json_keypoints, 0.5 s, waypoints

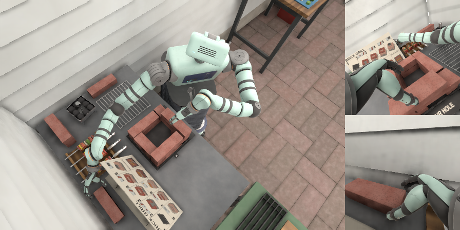R 606 -663 50, 63 33 -71, 46 -89 -1, 72, tips 13 -3 104, 20 81 105, 6 82 105. L 355 -189 221, -27 -15 -95, -50 87 1, 73, tips 12 3 104, 20 -82 106, 5 -82 106. Base. Camera 812 -387 1295, -40 15 -91, 23 97 6
{"right": {"points": [530.5, -702.4, 135.0, 584.3, -622.0, 50.4, 626.8, -703.9, 49.9], "thumb": [13.0, -3.3, 104.4], "index": [20.3, 81.2, 104.8], "middle": [5.7, 82.1, 104.9]}, "left": {"points": [387.3, -171.5, 335.5, 332.1, -149.0, 221.5, 378.5, -229.3, 220.9], "thumb": [12.5, 3.4, 104.4], "index": [19.8, -81.8, 105.7], "middle": [5.1, -82.1, 105.6]}, "base": [0.0, 0.0, 0.000]}

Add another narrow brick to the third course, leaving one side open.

{"right": {"points": [567.0, -683.0, 119.9, 628.9, -618.0, 35.1, 655.6, -669.7, 34.9], "thumb": [13.1, 11.6, 104.5], "index": [19.9, 68.1, 104.9], "middle": [5.7, 68.3, 104.9]}, "left": {"points": [387.3, -171.3, 335.6, 332.1, -148.7, 221.6, 378.5, -229.2, 221.0], "thumb": [12.3, 3.1, 104.4], "index": [20.2, -82.3, 105.3], "middle": [5.1, -81.9, 105.6]}, "base": [-0.1, 0.0, 0.000]}
